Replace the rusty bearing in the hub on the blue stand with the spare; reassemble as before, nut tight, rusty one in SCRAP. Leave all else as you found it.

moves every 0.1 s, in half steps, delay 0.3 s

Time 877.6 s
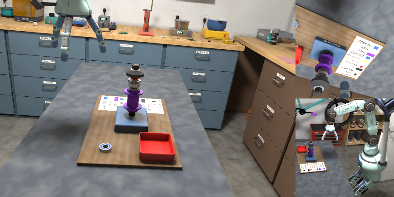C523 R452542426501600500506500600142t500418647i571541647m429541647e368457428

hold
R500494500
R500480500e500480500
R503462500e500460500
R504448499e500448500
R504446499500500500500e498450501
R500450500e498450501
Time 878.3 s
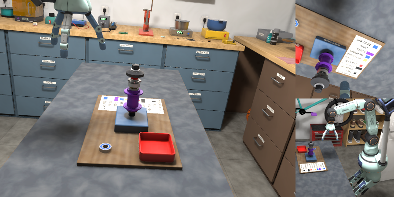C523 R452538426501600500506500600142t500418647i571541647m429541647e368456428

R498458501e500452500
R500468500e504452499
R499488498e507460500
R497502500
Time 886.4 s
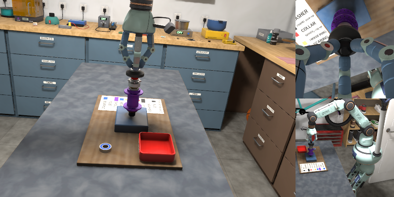C523 R496549428500600500416500447016t500484647i515509647m487508648e414460419

R500500500500456500500t500518490i478487485m523487484
R500500500500446500500
R500500500500444500500i481486486m524489484
R500498500501444502500t500516491i483484487m525491485
R498498501501448502500i485483488m526493485
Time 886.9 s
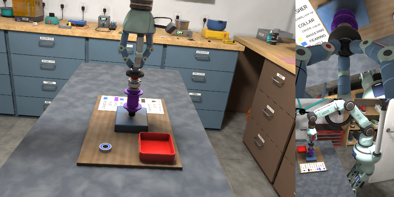C523 R496549428500600500425500434013t500485646i512509646m487506647e414460419

R498498501500466500500i487482488m527494484
hold
Ri486482488m527494484
hold
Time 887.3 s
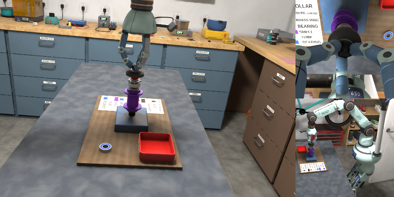C523 R496549428500600500457500410013t500486646i509511645m485503647e414460419

R500498500500492500500i483486488m523491486
R503498500502454499500t499514492i482488488m520490487
R503498500502414499500t500513493i483489490m518490489
R502498499501392502500i483490490m517490489
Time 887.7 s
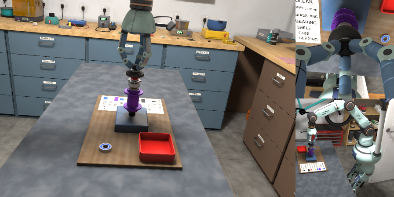C523 R496549428500600500463499407013t500486646i514507646m489508646e414460419

R503498500501386502500t500512494m517491490
R503498500501388502500i484490491m516491490
R503498500502388499500i485490491
R501500502502388499500
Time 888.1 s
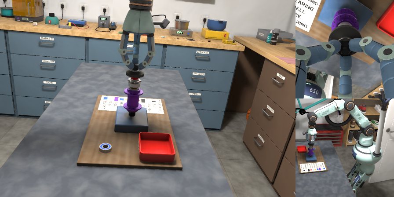C523 R495549428500600500515500401013t500486646i514507646m489508646e414460419

R501498502501388502500
R501498502501388502500
R501500502501386502500
R501498502500388500500t500512494i485491492m516492491
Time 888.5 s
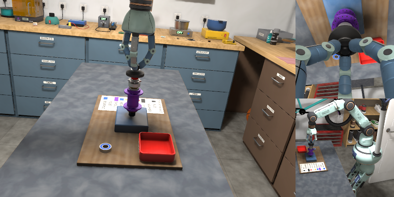C523 R496549428500600500583500444013t500486646i514507646m488508646e414459419

R501498502500388500500
R500500503501388502500
R500500503501388502500
R500498503501386502500
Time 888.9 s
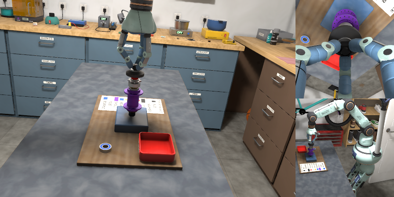C523 R496549428500600500597500524013t500485646i514507646m488508646e414460419

R500498503501386502500i485492491
R498500501501390502500
R498500501502388499500m515491491
R498498501502390499500
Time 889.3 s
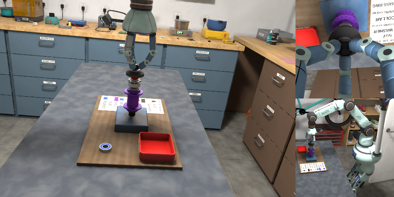C523 R496549428500600500547500588013t500485646i514507646m488507646e414460419

R498498501501388502500
R500500500501388502500
R500500500500388500500
R500498500500390500500
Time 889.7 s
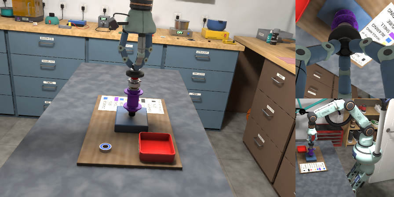C523 R496549428500600500467500595013t500485646i513508646m488507646e414459419

R500498500500396500500t500509495i489493494m512494493
R500500500500432500500t500503498i496498498m504498498
R500498500500480500500t500499500i501500500m499500500
R500500500500542500500t500497500i503501500m497501500
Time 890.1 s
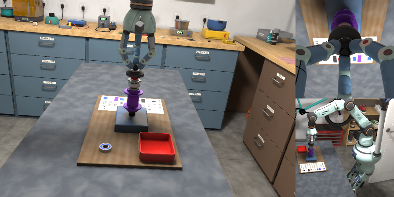C523 R496549428500600500408500540013t500485646i513508646m488507646e414460419

R500500500500592500500t500495500i504502500m496502500
R500500500500612500500t500496500
R500500500499616498500
R500500500499618498500m498502500
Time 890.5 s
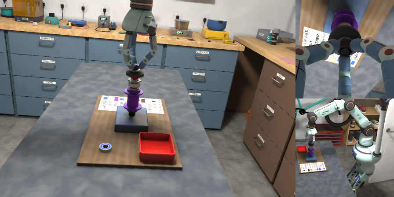C523 R496549428500600500403500524017t500483646i515508646m486508647e414460419

R500500500500616500500t500499500
R500500500500616500500
R500500500498618501500
R500500500497616500500
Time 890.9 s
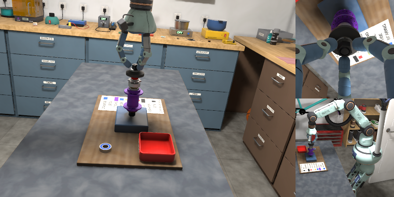C523 R496549428500600500455500589024t500480646i518510646m483509647e414459419

R500500500499616498500
R500500500500618500500
R500500500500618500500
R500500500499618498500
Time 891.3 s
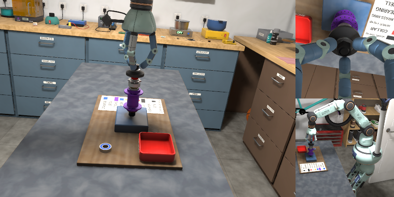C523 R496549428500600500539500592026t500479646i518510646m482511647e414460419

R500500500499616498500
R500500500500618500500
R500500500500618500500
R500500500499618498500
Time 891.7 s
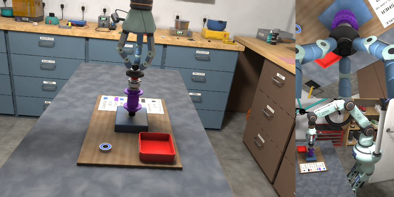C523 R496549428500600500595500530026t500479646i518510646m482511647e414460419

R500500500499616498500
R500500500500618500500
R500500500500616500500
R500500500499616498500
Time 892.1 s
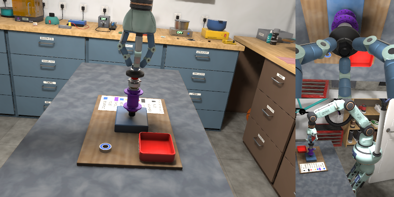C523 R496549428500600500584500446026t500479646i518510646m482511647e414460419

R500500500497616500500t500504500i496498500m504497500
R500500500500616500500
R500500500500610500500t500504500m505497500
R499500498499568498500t500504500i501500500m505497500
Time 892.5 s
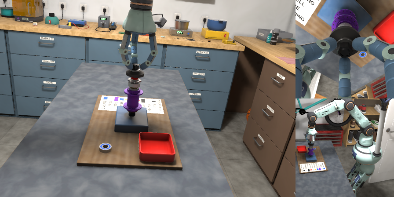C523 R496549428500600500512500401026t500479646i518510646m482511647e414460419

R500500500499526498500t500504500i501500500m505497499
Rt500502500m501500499
Rt500503498i494497498m506497497
R502500499500492500500t500506496i490495495m510494494
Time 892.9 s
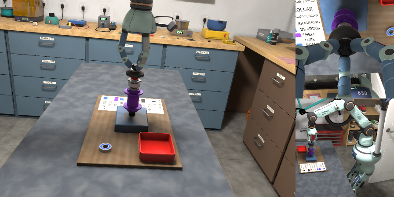C523 R496549428500600500444500417018t500483646i515509646m486508647e414460419

R500500500501452502500t500508495i487493493m513491492
R500500500501408502500t500507497i490494495m513492493
R500498500500388500500t500508497i490494495m513492493
R500498500500384500500t500509496i489493494m515492492
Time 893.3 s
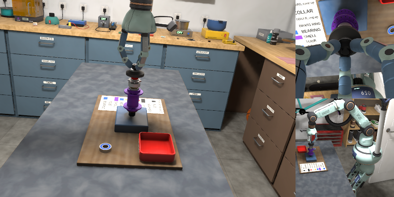C523 R496549428500600500444500417015t500485646i514508646m487508647e414459419

R500498500501382502500t500511495i487492493m516491491
R500500500501384502500i486492492m517491490
R500498500501382502500
R501498502501382502500t500511494
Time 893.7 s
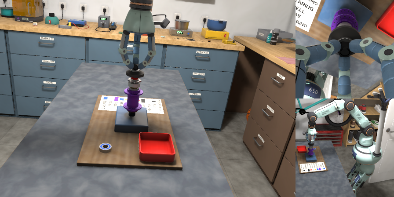C523 R496549428500600500516500401014t500485646i513508646m487507646e414460419

R501498502503382500500
R500498500503382500500
R500498500500382500500
R501498502500382500500
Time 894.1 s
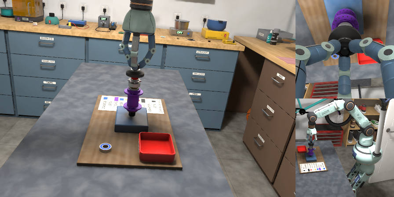C523 R496549428500600500585500448014t500485646i513507645m487507646e414460419

R501498502501384502500
R500498500501382502500
R500498500501384502500
R500498500501384502500
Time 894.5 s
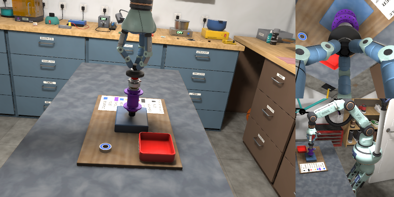C523 R496549428500600500595500532014t500485646i513507645m487507646e414460419

R500498500501382502500
R500498500502382499500
R500498500502384499500
R500498500501384502500m516490490
